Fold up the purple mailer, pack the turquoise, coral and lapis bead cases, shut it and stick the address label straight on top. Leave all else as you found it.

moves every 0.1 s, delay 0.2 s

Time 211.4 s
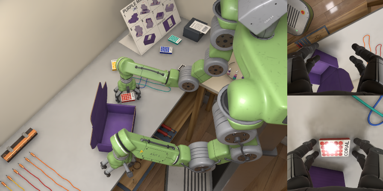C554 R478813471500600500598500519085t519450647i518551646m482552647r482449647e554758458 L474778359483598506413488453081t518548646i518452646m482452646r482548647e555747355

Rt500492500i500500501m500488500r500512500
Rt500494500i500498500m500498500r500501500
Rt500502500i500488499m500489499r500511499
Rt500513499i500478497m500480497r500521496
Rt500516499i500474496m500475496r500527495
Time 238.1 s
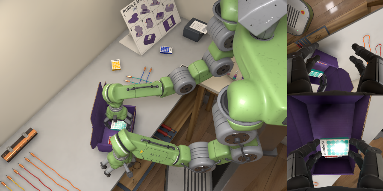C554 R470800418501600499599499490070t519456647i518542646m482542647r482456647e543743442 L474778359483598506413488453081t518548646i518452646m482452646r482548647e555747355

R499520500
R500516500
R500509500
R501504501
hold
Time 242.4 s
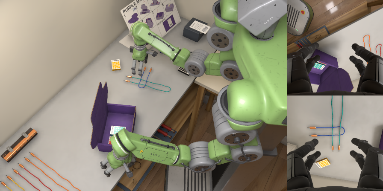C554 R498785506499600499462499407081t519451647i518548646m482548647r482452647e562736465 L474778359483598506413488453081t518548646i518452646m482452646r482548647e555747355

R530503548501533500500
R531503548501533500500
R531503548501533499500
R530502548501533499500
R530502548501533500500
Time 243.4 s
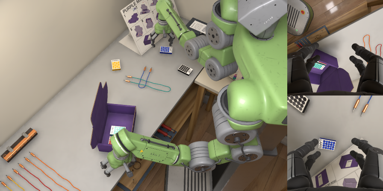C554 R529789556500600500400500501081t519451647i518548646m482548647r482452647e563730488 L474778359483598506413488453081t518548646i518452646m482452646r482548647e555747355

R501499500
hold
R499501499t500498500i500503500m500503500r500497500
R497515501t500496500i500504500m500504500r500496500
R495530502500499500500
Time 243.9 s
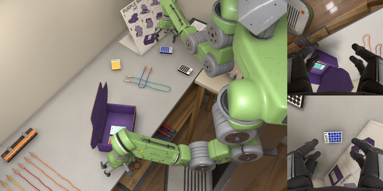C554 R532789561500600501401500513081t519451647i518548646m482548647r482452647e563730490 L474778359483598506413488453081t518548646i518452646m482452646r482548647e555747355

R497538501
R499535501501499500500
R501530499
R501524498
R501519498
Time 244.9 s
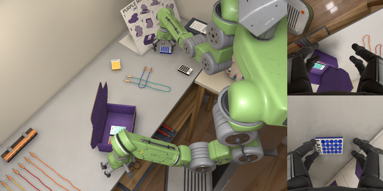C554 R530810562502600502401502512090t519446646i518552646m482552647r482447646e561737492 L474778358483598506413488453081t518548646i518452646m482452646r482548647e555747355

Rt500507501i500497500m500498500r500505502
R502509498t500513500i500491500m500492500r500511501
Rt500514500i500488500m500488500r500514501
Ri500488500m500488500r500514501
Ri500495500m500490500r500514501
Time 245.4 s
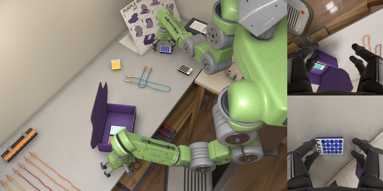C554 R531810562503600502401503512081t519450646i518547646m482548647r482450646e561737492 L474778358483598506413488453081t518548646i518452646m482452646r482548647e555747355

Rt500508501i500495500m500495500
Rt500508501i500496500m500497500r500506501
Rt500505500r500506501
R499510498t500505500i500499500r500500501
Ri500500501
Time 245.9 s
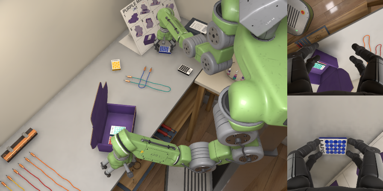C554 R531810562503600502401502512064t519458647i518538647m482537647r482457646e561737492 L474778358483598506413488453081t518548646i518452646m482452646r482548647e555747355

Rt500505500i500499500
Ri500499500
hold
hold
Rt500501501r500502501
Rt500507500i500491499m500491499r500510500
Ri500490499m500490499
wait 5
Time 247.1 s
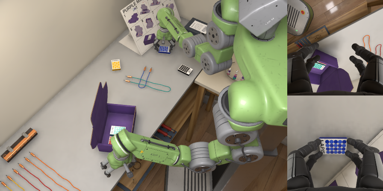C554 R530810562502600502401501512061t519459646i518536647m482534647r482457646e561737492 L474778358483598506413488453081t518548646i518452646m482452646r482548647e555747355

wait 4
R501506497t500504500i500495499m500496499r500509500
R501502497t500497500i500504500m500506500r500501501
R501500497t500488501i500515501m500517501r500492501
R500498498t500485500i500519500m500521500r500488500
R501498498t500485500m500516500r500487500
Rt500491499r500489499
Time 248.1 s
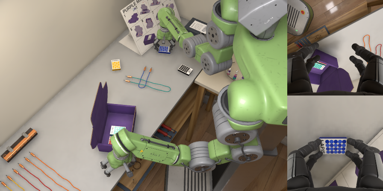C554 R530810562501600501401501511074t519454647i518544647m482543647r482455647e561737491 L474778359483598506413488453081t518548646i518452646m482452646r482548647e555747355

Rt500498500r500497500
Rt500502500
Rr500502500
hold
Rr500501500
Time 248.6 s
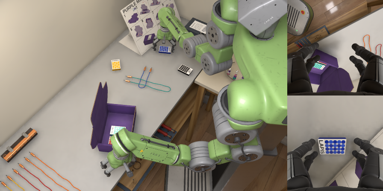C554 R530809562500600501401500511093t519445646i518554646m482554647r482445646e562737491 L474778359483598506413488453081t518548646i518452646m482452646r482548647e555747355

hold
R501501499
R501504499
R501505499
R500505499
R500505499
R501504499
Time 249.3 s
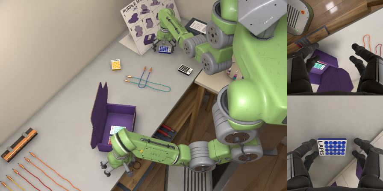C554 R530811562500600501401500511093t519445646i518554646m482554647r482445646e561738491 L474778359483598506413488453081t518548646i518452646m482452646r482548647e555747355

hold
hold
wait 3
R501499498
R501499497
hold
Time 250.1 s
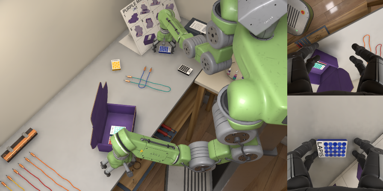C554 R530813562500600501401500511093t519445646i518554646m482554647r482445646e562738491 L474778359483598506413488453081t518548646i518452646m482452646r482548647e555747355

hold
hold
R503499500500501500500t500505500i500494500m500495500r500506500
R505499501t500511500i500488500m500489500r500512500
R505499501500501500500t500511500i500487500m500489500r500513500
R504499500500501500500t500508500i500488500m500489500r500513500
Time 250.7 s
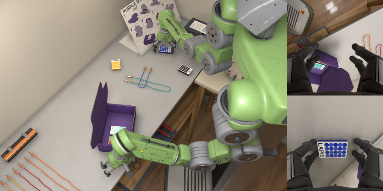C554 R531813561500600501401500512083t519450646i518549646m482550647r482450646e562738491 L474778359483598506413488453081t518548646i518452646m482452646r482548647e555747355

R503499500t500505500i500499500m500490500r500505500
Rt500496501i500494500m500495500r500505500
Rt500502500i500486499m500488499r500513499
Rt500508499i500478497m500480497r500522497
Rt500510499i500479497m500479497r500523497
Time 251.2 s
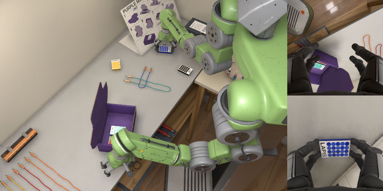C554 R532813562500600501401500513072t519454647i518542647m482543647r482456646e562738491 L474778359483598506413488453081t518548646i518452646m482452646r482548647e555747355

Rr500524497
Rm500481497
hold
Rr500523497
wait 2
R501496499
R501492499
R501487499
R501484499
R500478499
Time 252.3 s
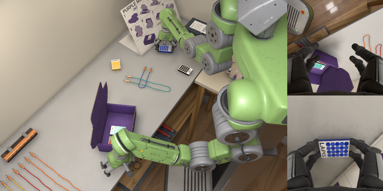C554 R532810562500600501401500513070t519455647i518541646m482541647r482456646e562737491 L474778359483598506413488453081t518548646i518452646m482452646r482548647e555747355

R501471498
R500459498
R500452497500499500500
R495456490500493500500
R490467481499486500500
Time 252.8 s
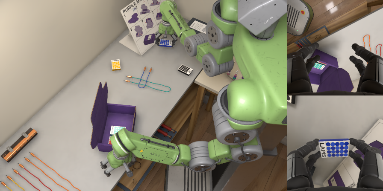C554 R532793561500600501401500513070t519455647i518541646m482541647r482456646e563732490 L474778359483598506413488453081t518548646i518452646m482452646r482548647e555747355

R484481470499479500500
R479492463499473500500
R476498458499470500500
R476499458500469500500
R476500458500469500500
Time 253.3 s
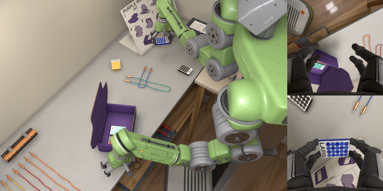C554 R523784547500600501403500475070t519455647i518541646m482541647r482456646e563730480 L474778359483598506413488453081t518548646i518452646m482452646r482548647e555747355

R476500458499469500500
R476499459499470500500
R477500459499470500500
R477500459499470500500
R477500459499470500500
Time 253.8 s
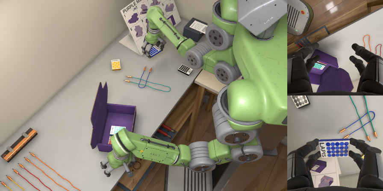C554 R511784526500600501430501428070t519455647i518541646m482541647r482456646e563733469 L474778359483598506413488453081t518548646i518452646m482452646r482548647e555747355

R476499458499470500500
R476499458499470501500
R477499459500470501500
R477500459500469500500
R478500459499469500500
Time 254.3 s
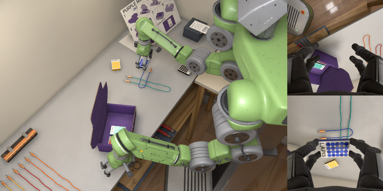C554 R498784504499600501477501403070t519455647i518541646m482541647r482456646e563734463 L474778359483598506413488453081t518548646i518452646m482452646r482548647e555747355

R478500459499470500500
R481500458499470501500
R483500456499470501500
R487500455499470501500
R488501454500470500500
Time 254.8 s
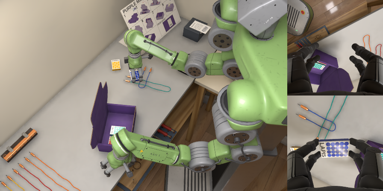C554 R487785483500600500532500405070t519455647i518541646m482541647r482456646e560735459 L474778359483598506413488453081t518548646i518452646m482452646r482548647e555747355

R489502454500470500500
R489501454499470500500
R489501455499470500500
R489501455499470501500
R489502454499470501500
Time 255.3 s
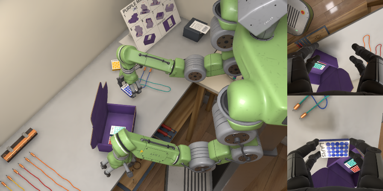C554 R481786459500600500576500435070t519455647i518541646m482541647r482456646e557737455 L474778359483598506413488453081t518548646i518452646m482452646r482548647e555747355

R489501454499470500500
R489501455500470500500
R490501458499472501500
R494501473499482501500
R498499490
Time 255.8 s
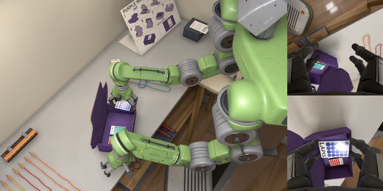C554 R475787436500600500599500483070t519455647i518541646m482541647r482456646e550738449 L474778359483598506413488453081t518548646i518452646m482452646r482548647e555747355

hold
hold
hold
hold
R501500501
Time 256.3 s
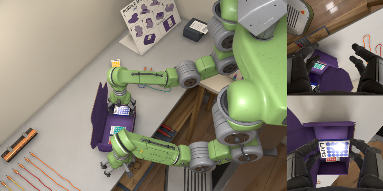C554 R474787433500600499599500489070t519455647i518541646m482541647r482456646e549738448 L474778359483598506413488453081t518548646i518452646m482452646r482548647e555747355

R501500502
hold
hold
hold
R497517500
R494535501
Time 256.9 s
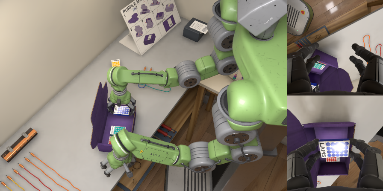C554 R474787434500600499599500489070t519455647i518541646m482541647r482456646e549738448 L474778359483598506413488453081t518548646i518452646m482452646r482548647e555747355

R493542502
R494537501
R496531501
R498526501
R499520500
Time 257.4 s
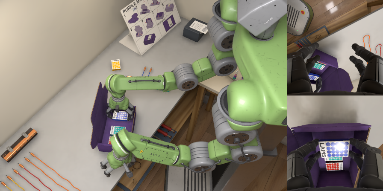C554 R471803434500600499599499489070t519455647i518541646m482541647r482456646e547744448 L474778359483598506413488453081t518548646i518452646m482452646r482548647e555747355

R500517500
R500509500
hold
hold
hold
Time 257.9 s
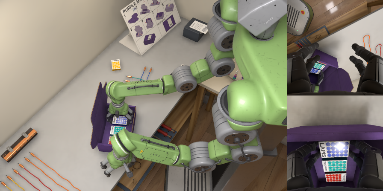C554 R470812434500600499599500489070t519455647i518541646m482541647r482456646e546746448 L474778359483598506413488453081t518548646i518452646m482452646r482548647e555747355

Rt500505500i500490499m500490499r500512499 L500497501505503501500
Rt500501500i500499500m500500501r500500501 L498496502510507501500
Rt500499500i500501500m500501500r500499500 L497495502513509501500
R501497500t500498500i500502500m500501500r500499500 L496495501513509501500
R503481500t500498500i500502500m500502500r500498500 L496495501513509501500
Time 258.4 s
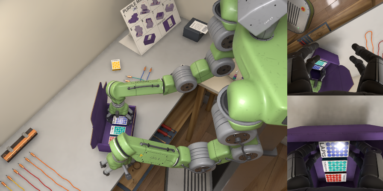C554 R470812434500600499599500489073t519454647i518542646m482543647r482454647e547746448 L473777360483597518409492459081t518548646i518452646m482452646r482548647e554746354

R505463500t500497500i500502500m500502500r500498500 L496495502512508501500
R507450499i500503500m500504500r500497500 L497494502512508501500
R509447501t500499500i500505500m500504500r500499500 L498495502513509501500
R510453510i500504500 L497495502513509501500
R511464522499499499500t500501500 L496495502513508501500
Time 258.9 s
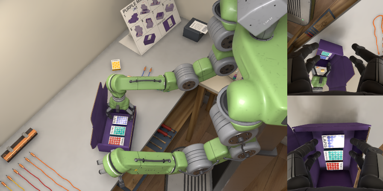C554 R473794434499600499599501489079t519451647i518546646m482547647r482452647e549741448 L471774361487590542404499472081t518548646i518452646m482452646r482548647e550744351

R511480541497499499500 L496495502512508501500
R511492557496500499500 L496496503512508501500
R512499566496500500500 L497496504512509501500
R511498565496500500500 L497496503513509501500
R509490551497500500500 L497495502513509501500
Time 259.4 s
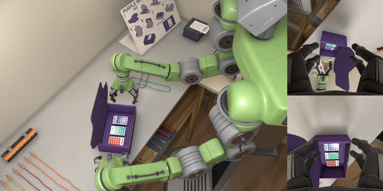C554 R478784456499600494599500489081t519451647i518548646m482548647r482452647e554738455 L469772363494578562401502487081t518548646i518452646m482452646r482548647e544741347

R504478531497500500500 L496495502513508501500
R498463502496500500500 L496496502512508501500
R492451479496500501500 L496496502512508501500
R490444467496500501500e487467496 L496496502512508501500e490496495
R491446468495500500500 L497496502512508501500
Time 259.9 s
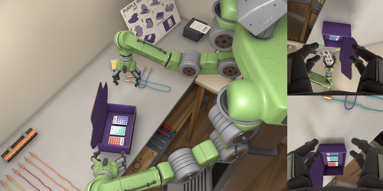C554 R478771466498599486599500489081t519451647i518548646m482548647r482452647e552730459 L466769365504562578400501503081t518548646i518452646m482452646r482548647e536737343

R495465479e489481498 L498497501508505500500
R499487492 L500498501503502500500
hold
hold
hold
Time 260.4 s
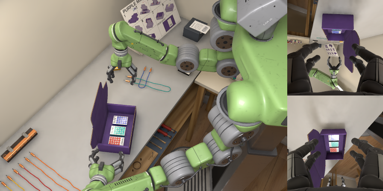C554 R475756457498598482599500489081t519451647i518548646m482548647r482452647e548722458 L465768365509553585401500511081t518548646i518452646m482452646r482548647e531735341

hold
hold
R501500499 L502499500
hold
Le498491499
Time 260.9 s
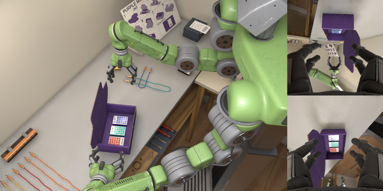C554 R475756457498598482599500489081t519451647i518548646m482548647r482452647e548722458 L465768365509553584401500511081t518548646i518452646m482452646r482548647e532735341

hold
hold
R501497501e499498500 L501497500e498494500
R501491501e499491500 L501491500e498487500
R501483500e499484500 L501483500e499482500
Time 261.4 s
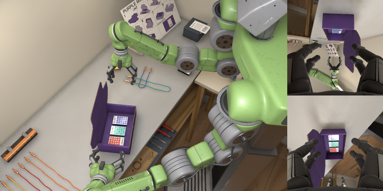C554 R475756457498598482599500489081t519451647i518548646m482548647r482452647e548722458 L466768365509553584401500511081t518548646i518452646m482452646r482548647e532733341

R501479500e499480500 L501479501e499480500
R502481500e499482500 L502481501e499482500
R502489501 L502489500
hold
hold
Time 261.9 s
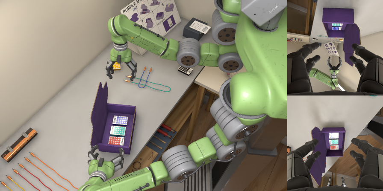C554 R476748457498598482599500489081t519451647i518548646m482548647r482452647e548713458 L466760365509553584401500511081t518548646i518452646m482452646r482548647e532725341

R500499500 L500499501
hold
Rt500501500i500499500r500501500 Lt500498500i500502500m500502500r500499500
R494500502t500505500i500495500m500496500r500505500 L494501501t500494500i500505500m500506500r500495500
R484503503 L484505502
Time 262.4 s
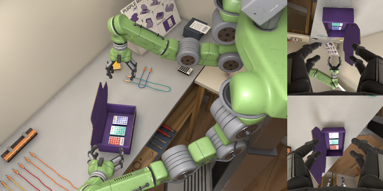C554 R475748457498598482599500489081t519452647i518548646m482548647r482452647e548713458 L465760365509553584401500511080t518548646i518452646m482452646r482548647e532725341

R476505504500501500500i500495500m500496500r500505500 L476508503500501500500i500505500m500505500r500495500
R474506504t500503500i500495500m500496500r500505500 L473509503t500496500i500505500m500505500r500495500
R474506505t500504500i500495500m500495500r500505500e476498503 L474509503499500500500t500496500i500505500m500505500r500495500e485499497
R476505505t500504500i500495500r500505500 L476508503499500500500t500495500i500505500m500505500r500495500
R479505505501501500500t500505500i500495500m500495500r500505500e479494503 L478508503t500495500i500505500m500505500r500495500e484496498
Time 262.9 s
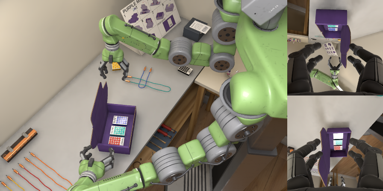C554 R464751458499598482599499489067t519458647i518541646m482542647r482459647e537714459 L454764367510553584401501512065t518540646i518460646m482460646r482541647e521725339

R481506504t500505500i500495500m500495500r500505500 L479507504t500495500i500505500m500505500r500495500
R486511501t500505500i500495500m500495500r500505500 L485510508t500495500i500505500m500505500r500495500
R491516499t500505500i500495500m500495500r500505500 L490510512500500500500t500495500i500505500m500505500r500495500
R497519498t500505500i500495500m500495500r500505500 L497511516t500495500i500505500m500505500r500495500
R500519497t500505500i500495500m500495500r500505500 L501510518t500495500i500505500m500505500r500495500
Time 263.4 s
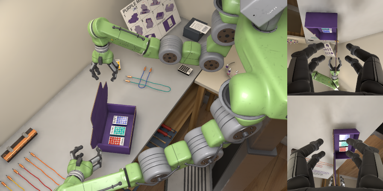C554 R454756459500599483599498488053t519465647i518534646m482536647r482466647e529714460 L444769370512553584401501513050t518533646i518467646m482467646r482534647e511724338

R502519497t500505500i500495500m500494500r500505500 L505510518t500495500i500505500m500505500r500495500
R502517497t500505500i500495500m500494500r500505500 L505509517t500495500i500505500m500505500r500495500
R501515498t500505500i500495500m500494500r500505500 L504508515t500495500i500505500m500505500r500495500
R501514498t500505500i500495500m500494500r500505500 L503507513t500495500i500505500m500504500r500495500
R501513498t500505500i500495500m500494500r500505500 L502506512t500495500i500505500m500504500r500495500
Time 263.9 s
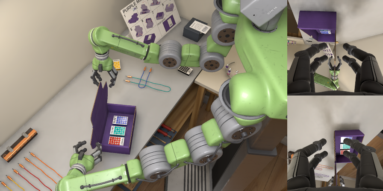C554 R454766458499599483599499488038t519473647i518527647m482527647r482473647e530719460 L445775378511553584401501513035t518525646i518474646m482474646r482527647e512728342

R501511498t500505500i500495500m500494500r500505500 L502505511t500495500i500505500m500504500r500495500
R501507499t500505500i500495500m500494500r500505500 L502504507t500496500i500505500m500504500r500495500
Rt500505500i500495500m500494500r500505500 Lt500496500i500505500m500504500r500495500
Rt500505500i500495500m500494500r500505500 L502499501t500496500i500505500m500504500r500495500
R502499500t500505500i500495500m500494500r500505500 Lt500496500i500505500m500504500r500495500
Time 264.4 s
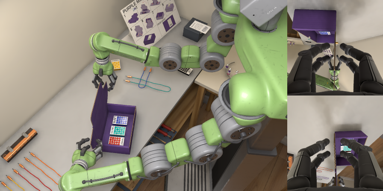C554 R454771457499599483599499488023t519481647i518520647m482519647r482480647e530722459 L445778383511553584401501513021t518518646i518481646m482480646r482519647e513729344

Rt500505500i500495500m500494500r500505500 Lt500496500i500505500m500504500r500495500
Rt500505500i500495500m500494500r500505500 Lt500496500i500505500m500504500r500495500
Rt500505500i500495500m500494500r500506500 Lt500496500i500505500m500504500r500495500
Rt500505500i500495500m500494499r500506500 Lt500496500i500505500m500504500r500495500
Rt500505500i500495500m500494499r500506500 Lt500496500i500505500m500504500r500495500
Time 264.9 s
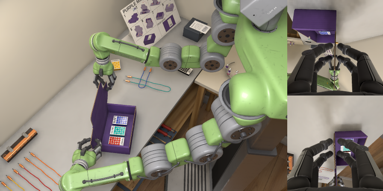C554 R454771457499599483599499488008t519489647i518513647m482510647r482487647e531722459 L445777383511553584401501512008t518511646i518488647m482485646r482512647e513730344

Rt500505500i500495500r500506500 Lt500496500i500505500m500504500r500495500
R504500499500507500500t500499500i500495500m500499500r500503500 L505500500499493500500t500496500i500505500m500504500r500494500
R507500499500517500500t500504498i500495498m500494497r500506497 L510500500499483500500t500501500i500500499m500505500r500499500
R510500498500524500500t500509495i500489494m500486493r500512493 L515499501500476500500t500501500i500500499m500505500
R512499497500526500500t500516493i500484491m500479489r500518490 L517499502500474500500t500495498i500507497m500504498r500493497
